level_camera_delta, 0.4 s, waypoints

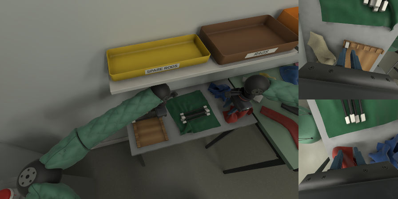R 412 690 357, -14 99 -3, -25 0 97, 35. L 31 689 332, 0 100 0, 25 0 -97, 16. Base. Camera 748, -2 85 52, 100 3 0

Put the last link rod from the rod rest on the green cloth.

R500500500 L434511493500501500500 B500500500
